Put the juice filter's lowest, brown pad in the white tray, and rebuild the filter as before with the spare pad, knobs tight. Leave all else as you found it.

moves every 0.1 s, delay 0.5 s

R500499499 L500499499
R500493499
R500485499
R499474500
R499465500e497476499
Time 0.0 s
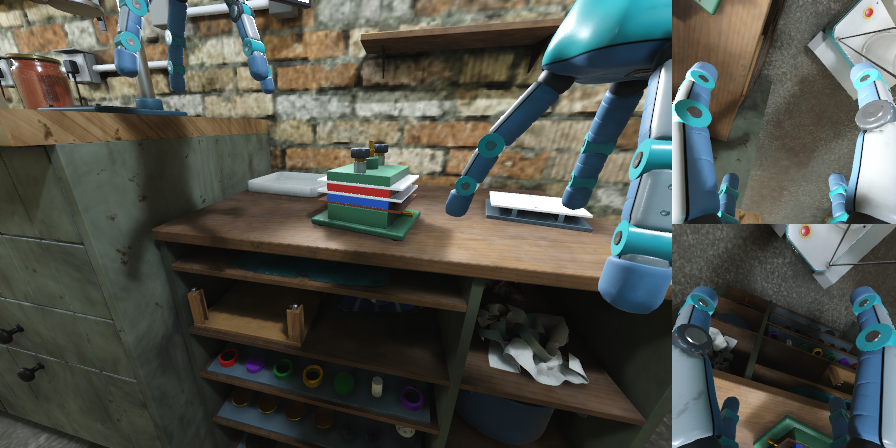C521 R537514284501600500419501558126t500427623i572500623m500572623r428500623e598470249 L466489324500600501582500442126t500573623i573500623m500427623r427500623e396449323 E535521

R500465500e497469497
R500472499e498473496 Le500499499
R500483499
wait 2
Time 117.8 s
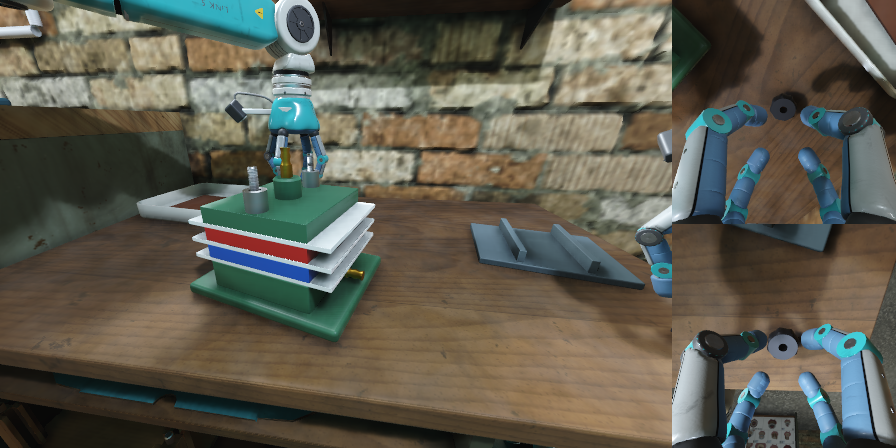C522 R573533288500600500562500421042t500472623i528500623m500528623r472500623e635481250 L482527361500600500406500534042t500528623i527500623m500472623r472500623e428468314 E510522

Lt500499500i496500500
L500496499t500498499i499500500m500501500r502500499
L500486499t500493497i493500497m500508496r509500496
L500472498t500488495i487500494m500515493r516500493
L501455494t500490495m500514493r514500493
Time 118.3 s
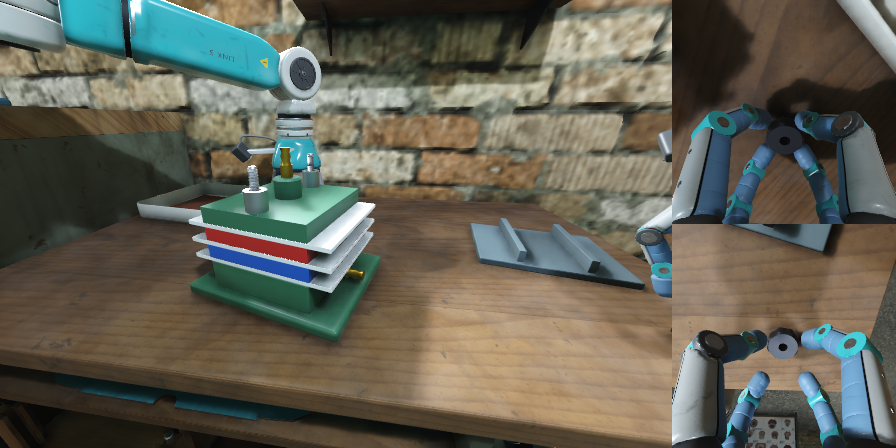C522 R573532288500600500562500421042t500472623i528500623m500528623r472500623e635481250 L482538361500600500406500534028t500520624i522500623m500479623r479500624e428474314 E510522

L503444489r513500494
L506442479t500491496i489500495
L508448469
L510457458499499500500
L513468450t500490495i487500494m500515493r514500493
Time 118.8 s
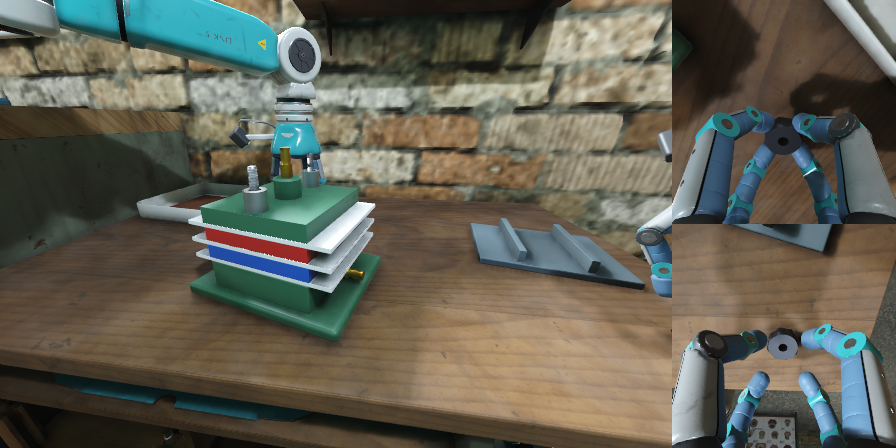C522 R573533288500600500562500421042t500472623i528500623m500528623r472500623e635481250 L482527360500600501406500534024t500519623i520500622m500481623r482500623e427468314 E510522

L513481447i488500495m500514494e493481494
L512490450t500489495i486500494m500516493r515500493e497487496
L510498462t500488494i484500492m500518491r517500491e498495498
L507502474t500489495i486500494m500516492r515500493
L503502487t500491496i489500495m500513494r512500494
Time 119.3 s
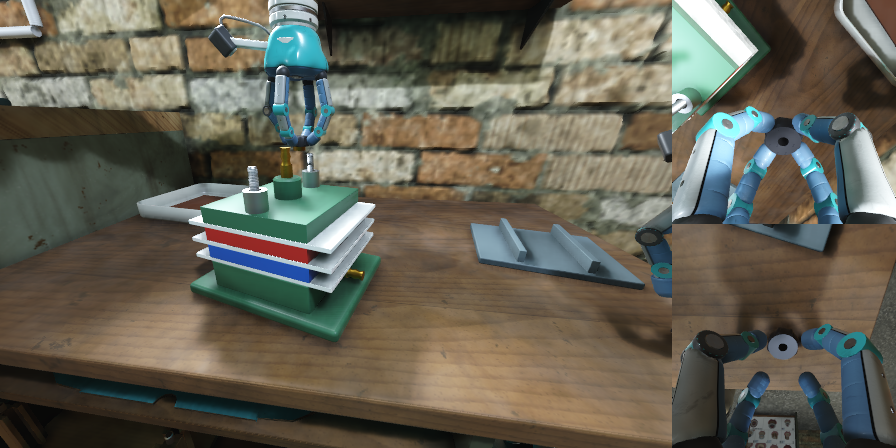C522 R573533288500600500562500421042t500472623i528500623m500528623r472500623e635481250 L487502341500600500406500533024t500519623i520500622m500481622r482500623e422454311 E510522

hold
L500499499
hold
hold
L500502500500501500500
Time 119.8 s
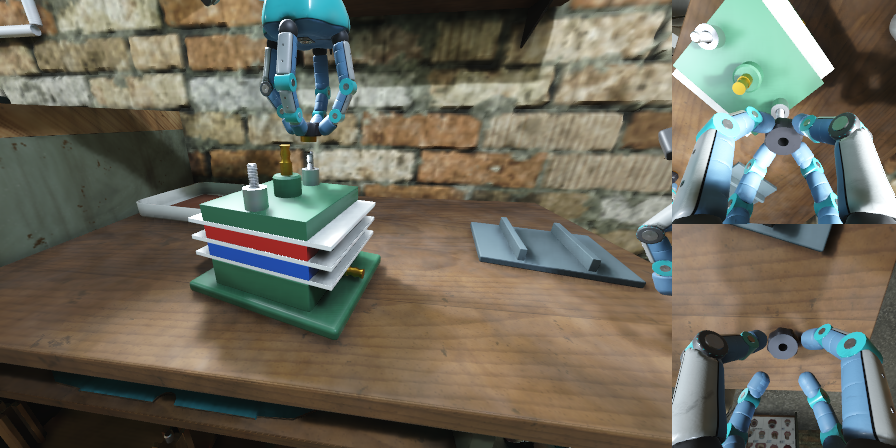C522 R573532288500600500562500421042t500472623i528500623m500528623r472500623e635481250 L491501323500600500406499533024t500518623i520500622m500481622r482500623e421449310 E510522

L500506500500502500500
L500508500
L500507499
L500508499
L500510499500504500500
L499507499500525500500
L500502499500547500500
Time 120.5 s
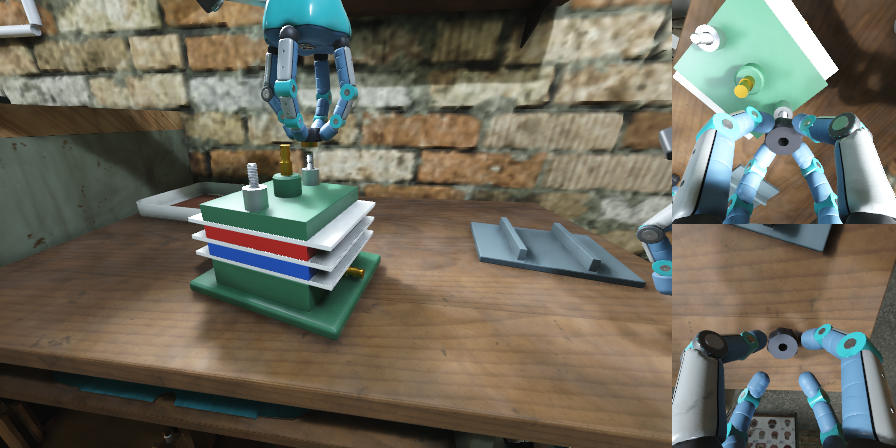C522 R573532288500600500562500421042t500472623i528500623m500528623r472500623e635481250 L491503324500600500406500535024t500519623i520500622m500481622r482500623e421451310 E510522

L500502500500558500500t500490496i488500495m500515493r514499494
L499502500500561500500t500488494i486500493m500517491r516499492
L499502500499561500500t500487494i484499492m500519490r518499491
L499502500499560500500
L499502500500561500500
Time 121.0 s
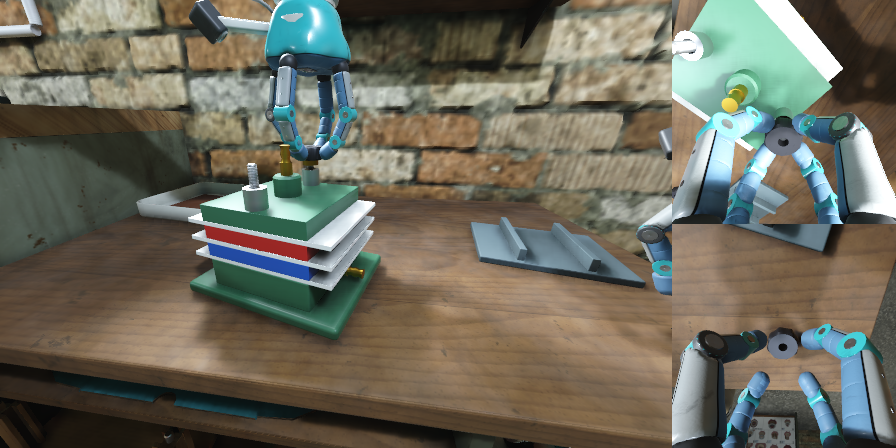C522 R573532288500600500562500421042t500472623i528500623m500528623r472500623e635481250 L491507324500600500418500557024t500519623i520500622m500481622r482500622e421454311 E510522

L499502500500561500500
L499502500500561501500
L500502500500561501500
L500502500500561500500
L500502500499561500500
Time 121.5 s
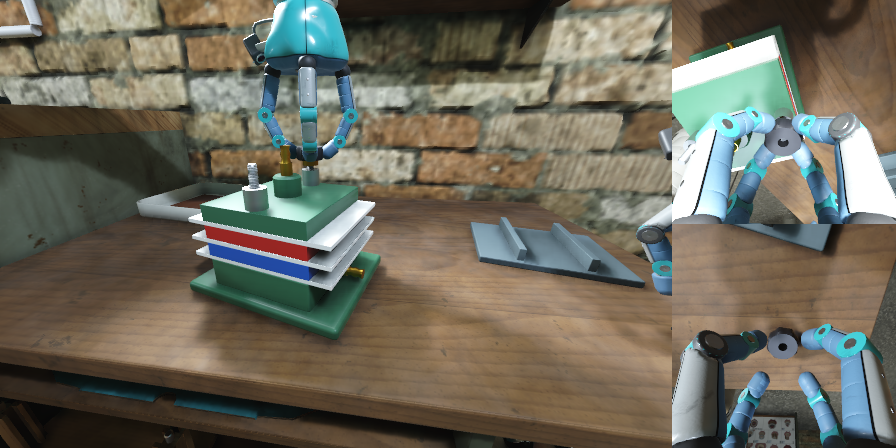C522 R573532288500600500562500421042t500472623i528500623m500528623r472500623e635481250 L492507323501600500515500599023t500518622i519500622m500481622r482500622e420458312 E510522

L500502500499560500500
R500499500 L500502500500561500500
L500502500500561500500
L500502500500560500500
L500502500499561500500
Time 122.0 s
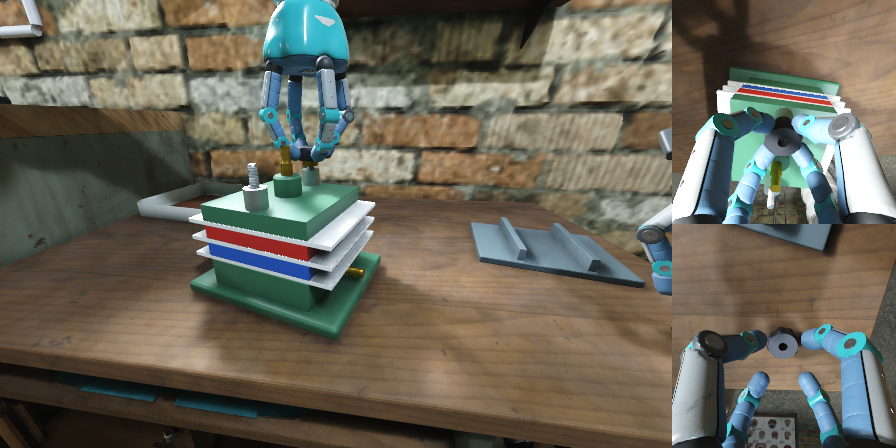C522 R573532288500600500562500421042t500472623i528500623m500528623r472500623e635481250 L491507323500600501596500529023t500518622i519500622m500481622r482500622e421462313 E510522

L500502500499561500500
L501502500500561500500
L501502500500561500500i485499493r518499491
L501502500500561500500
L501502500499561500500t500490496i489499495m500515493r513499494
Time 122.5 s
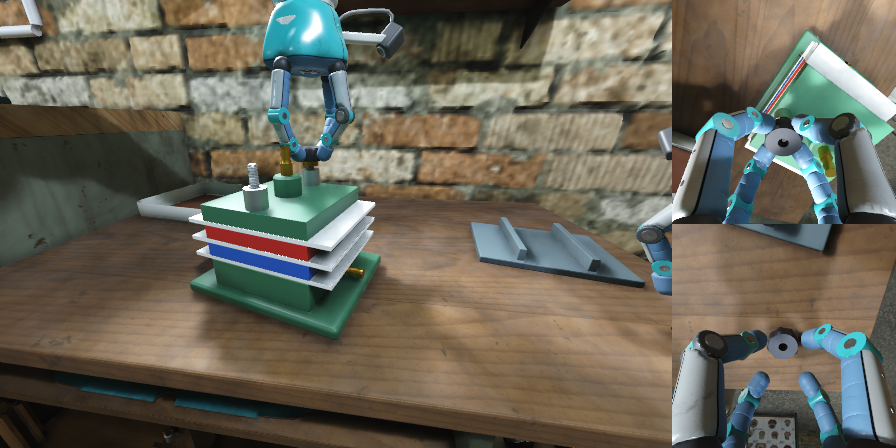C522 R573532288500600500562500421042t500472623i528500623m500528623r472500623e635481250 L491507323500600501568500427023t500518622i519500621m500481622r482500622e421465313 E510522

L501502499499561500500t500497498i496500498m500505498r505500498
L501501499500553500500t500501500i501500500m500499500r499500500
L501497499500511500500t500502500i502500500m500498500r498500500e501497500
L500492499500466500500t500503500i503500500m500497500r497500500
L500490499500444500500t500504500i504500500m500496500r497500500
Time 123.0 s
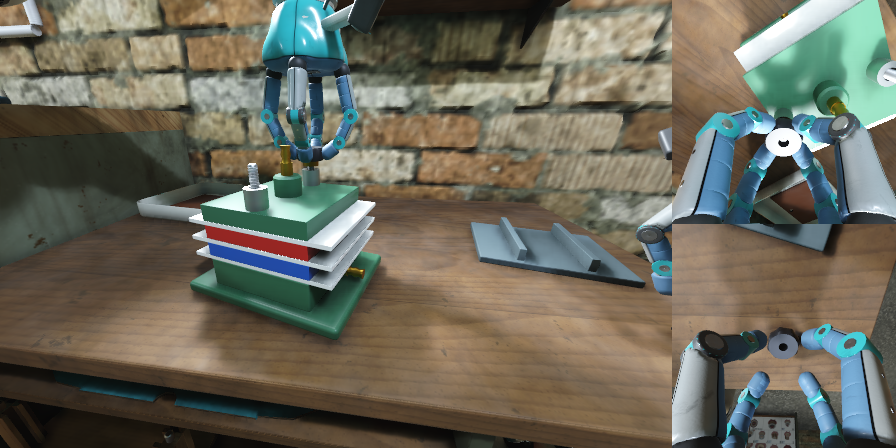C522 R573532288500600500562500421042t500472623i528500623m500528623r472500623e635481250 L491507324500600501463501407023t500518623i519500621m500482622r482500622e421467313 E510522

L500490499501440500500t500510500i511500501m500489501r489500500
L500494500501440500500i509500501m500491501
L500497500500440500500t500501500i500500501m500499500r498500500
L499499499500439500500t500496500m500503500r503500500e499494499
L499499499501439500500
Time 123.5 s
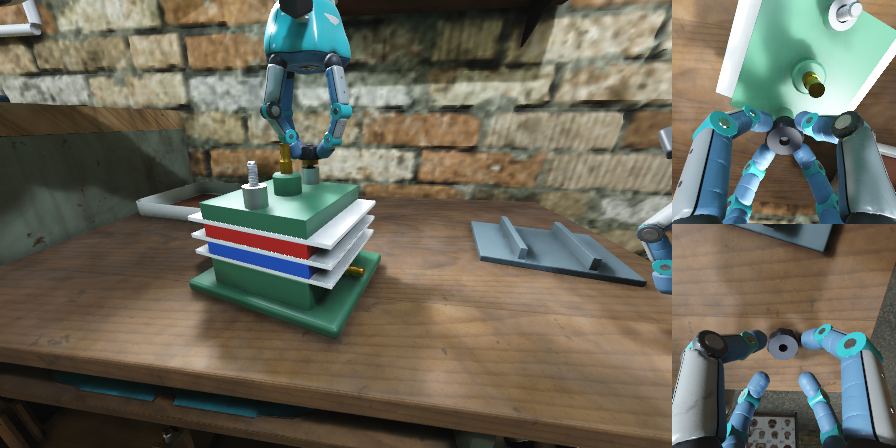C522 R573532288500600500562500421042t500472623i528500623m500528623r472500623e635481250 L491505323500600500446500416031t500522623i522500622m500478622r478500623e421465313 E510522

L500498499501440500500i498500500
L500499499500440500500
L500499500500441500500
L500498499501440500500e499492499
L500498499501440500500
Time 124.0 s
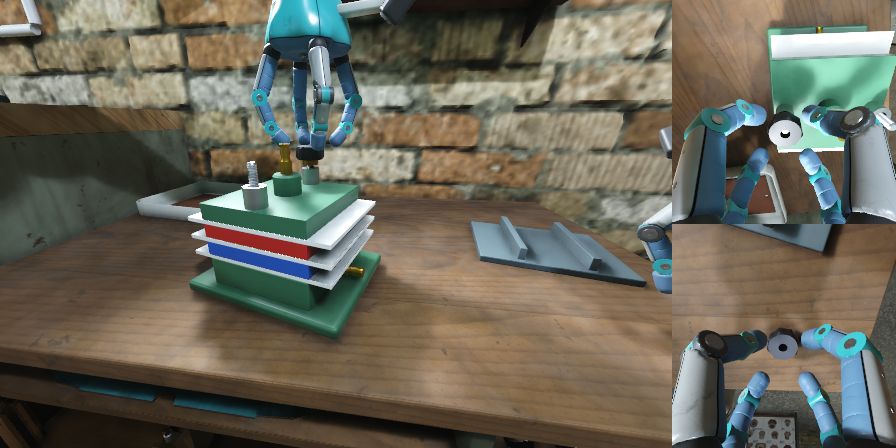C522 R573532288500600500562500421042t500472623i528500623m500528623r472500623e635481250 L491504324500600500553500415040t500527623i527500623m500473623r473500623e421462313 E510522

L499499499500440500500
L499499500500439500500
L500499499501440500500
L500498499501440500500e501490498
L500498499500440500500
